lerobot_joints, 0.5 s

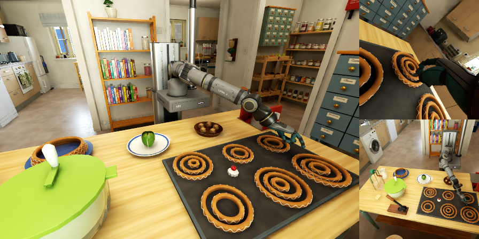R joints 16 84 63 53 -63 21 -6, 707 186 79, 21 14 -97, 80 55 25, 0, tips 28 66 79, 25 93 102, 4 33 55. Torso joints 583. Base. Camera 1024 -396 433, -84 36 -41, 39 92 -1
{"j1.pos": 15.8, "j2.pos": 84.2, "j3.pos": 63.0, "j4.pos": 52.7, "j5.pos": -63.4, "j6.pos": 21.2, "j7.pos": -6.0, "grip.pos": 0, "thumb_x.pos": 27.7, "thumb_y.pos": 66.5, "thumb_z.pos": 79.2, "index_x.pos": 24.5, "index_y.pos": 92.7, "index_z.pos": 101.6, "middle_x.pos": 4.4, "middle_y.pos": 33.2, "middle_z.pos": 55.3, "t1.pos": 582.6, "forward.pos": 0.0, "left.pos": 0.0, "turn_left.pos": 0.0}

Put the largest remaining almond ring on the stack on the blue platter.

{"j1.pos": 12.9, "j2.pos": 93.3, "j3.pos": 64.9, "j4.pos": 44.7, "j5.pos": -61.8, "j6.pos": 19.3, "j7.pos": -14.8, "grip.pos": 0, "thumb_x.pos": 27.7, "thumb_y.pos": 65.5, "thumb_z.pos": 79.2, "index_x.pos": 24.5, "index_y.pos": 92.9, "index_z.pos": 101.6, "middle_x.pos": 4.4, "middle_y.pos": 33.0, "middle_z.pos": 54.7, "t1.pos": 582.6, "forward.pos": 0.0, "left.pos": 0.0, "turn_left.pos": 0.0}
